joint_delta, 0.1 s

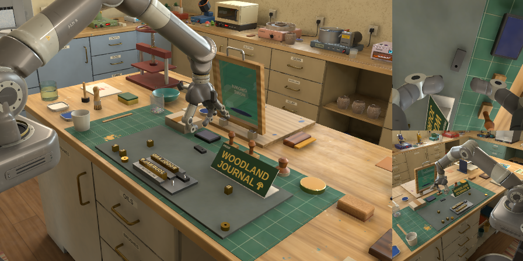R joints -3 56 -19 75 3 61 -32, 724 -91 105, 1 0 -100, 100 -7 1, 37, tips 0 -31 158, 30 124 158, 0 28 160, -30 124 157. Torso joints 877. Base. Camera -332 -832 693, 74 53 -42, 59 -81 2

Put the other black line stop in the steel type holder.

R452517419497573524724497t500502499i500500500m500497499r500498502 T499 B500500500
